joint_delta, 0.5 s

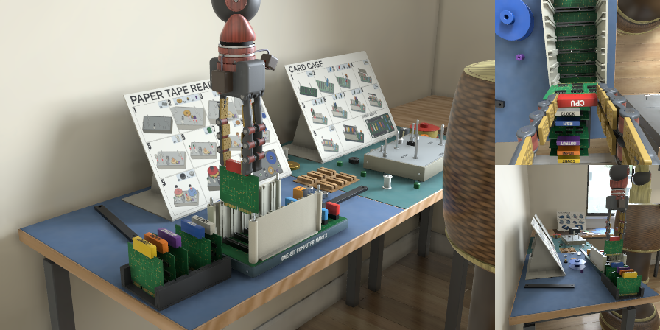R joints -40 41 6 106 1 26 -46, 464 362 208, -1 0 -100, -100 9 1, 52. Torso joints 362. Base. Camera -181 1157 538, 59 -75 -32, -79 -62 -1

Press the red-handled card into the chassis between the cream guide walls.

R500532515484503469497491 T499 B500500500
